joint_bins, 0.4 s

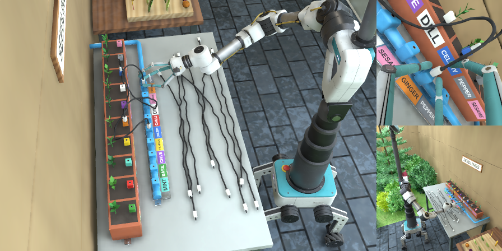R joints 38 44 -61 84 -20 -22 144, 804 -235 866, 92 19 -34, 33 -83 44, 36, tips 0 -23 199, 23 15 199, -20 11 199. Torso joints 360. Base. Camera 602 1166 2294, 0 -62 -78, -100 0 0

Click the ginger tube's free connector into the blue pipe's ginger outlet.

117 123 146 134 145 124 148 59 128 128 128 127 126 128 128 128 128 128 128 128 128
